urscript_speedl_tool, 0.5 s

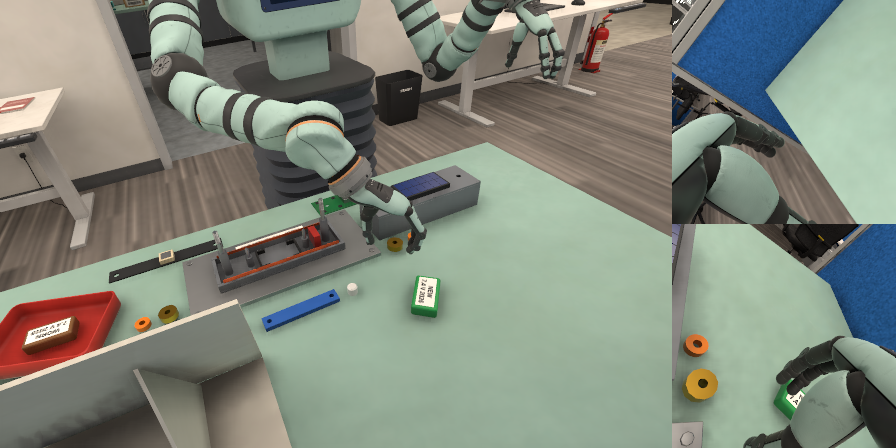R 51 383 456, 1 100 -1, 96 -1 -29, 51, tips 13 8 105, 18 71 105, 3 71 105. L 355 235 775, 0 100 -1, -40 1 92, 81, tips 13 10 103, 18 -89 104, 3 -90 105. Base. Camera 1293, -5 60 80, 100 9 0

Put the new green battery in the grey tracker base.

speedl(in_tool([-0.007, 0.010, 0.008, 0.01, 0.01, -0.02]), a=5) # right
rq_move(93) # right
set_thumb([0.000, 0.000, 0.000]) # right
set_index([0.000, 0.000, 0.000]) # right
set_middle([0.000, 0.000, 0.000]) # right
speedl(in_tool([-0.004, -0.014, 0.007, -0.01, 0.00, 0.00]), a=5) # left
rq_move(0) # left
set_thumb([0.000, 0.000, 0.000]) # left
set_index([0.000, 0.000, 0.000]) # left
set_middle([0.000, 0.000, 0.000]) # left
set_base([0.145, 0.027, -0.001])
